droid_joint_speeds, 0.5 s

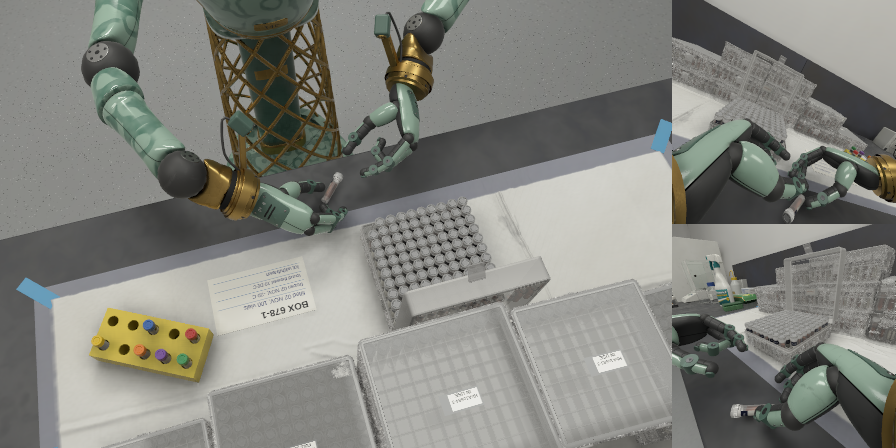R joints 89 19 99 45 -52 -55 6, 530 2 16, -31 69 -66, 91 41 0, 23, tips 17 11 105, 17 58 106, 4 36 96. L joints 124 44 46 114 -9 25 22, 501 51 62, 29 -91 -31, -95 -31 0, 17, tips 12 -19 105, 13 -59 106, 5 -36 63. Torso joints 573. Camera 891 -72 705, -43 10 -90, 26 97 -2

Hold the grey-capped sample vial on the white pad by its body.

[0.10, 0.01, -0.03, 0.03, 0.00, -0.03, 0.07, 0.72, 0.000, 0.000, 0.000, 0.000, 0.000, 0.000, 0.000, 0.000, 0.000, 0.03, 0.05, -0.02, 0.02, -0.01, -0.04, -0.01, 0.80, 0.000, 0.000, 0.000, 0.000, 0.000, 0.000, 0.000, 0.000, 0.000, 0.000]
